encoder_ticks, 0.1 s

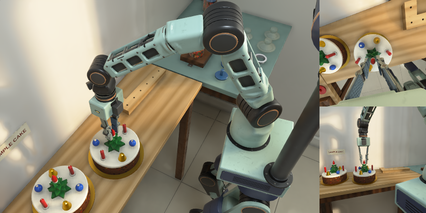R joints -38 24 -25 104 13 55 20, 480 146 149, 0 1 -100, -22 -97 -1, 26. Torso joints 391. Camera 130 708 1018, 20 -63 -75, -95 -31 1
1613,2321,1759,3228,2192,2671,2279,26,391

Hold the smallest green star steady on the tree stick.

1612,2317,1758,3226,2190,2676,2281,26,391
